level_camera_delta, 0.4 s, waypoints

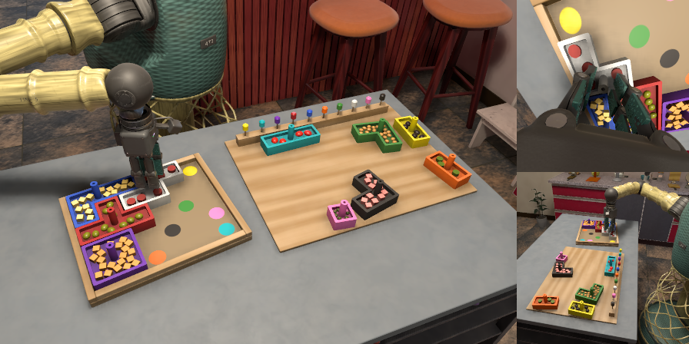R -235 676 701, 0 100 1, -6 1 -100, 32. Base. Camera 748, 1 69 73, 100 -2 0

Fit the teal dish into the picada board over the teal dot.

R506466503500500500500 B500500500
